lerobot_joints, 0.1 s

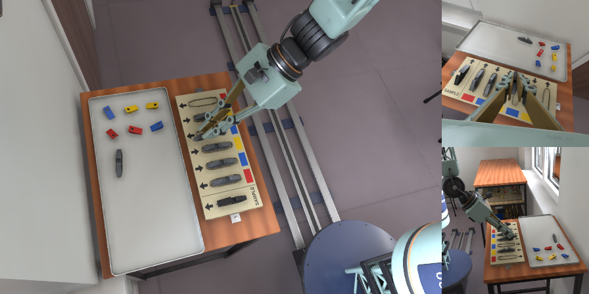R joints 59 50 122 -81 -36 15, 566 -510 77, 61 12 -78, 18 -98 -1, 10. Torso joints 165. Base. Camera 729 -169 805, -22 -36 -91, -96 26 13
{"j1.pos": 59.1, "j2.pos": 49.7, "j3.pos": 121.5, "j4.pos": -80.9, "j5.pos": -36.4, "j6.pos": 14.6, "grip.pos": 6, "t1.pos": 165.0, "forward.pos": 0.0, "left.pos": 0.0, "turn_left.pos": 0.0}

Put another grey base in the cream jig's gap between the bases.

{"j1.pos": 59.7, "j2.pos": 49.7, "j3.pos": 124.9, "j4.pos": -67.1, "j5.pos": -35.6, "j6.pos": 8.3, "grip.pos": 0, "t1.pos": 165.0, "forward.pos": 0.0, "left.pos": -0.2, "turn_left.pos": 0.0}
